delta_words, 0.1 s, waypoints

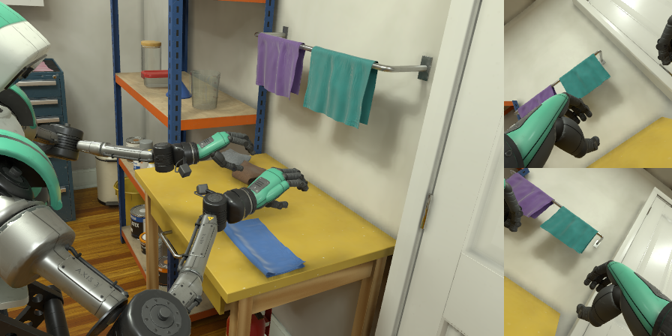R 122 449 952, 67 54 51, 42 -84 33, 38, tips 15 20 124, 21 73 125, 4 73 125, -13 74 121, -27 76 109. L 13 446 1149, 79 53 31, -49 85 -19, 39, tips 15 -20 124, 21 -73 125, 4 -73 125, -13 -74 122, -28 -76 109. Base. Camera 1515, 3 38 92, 100 -7 0

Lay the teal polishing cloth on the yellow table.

R left 4 up 16 near 1 tipaway 6 tipright 8 open 1t500500500m500500500l499499500 L left 4 up 16 near 2 tipaway 4 tipright 9 open 1t500500500r500500500l500500500 B500500500
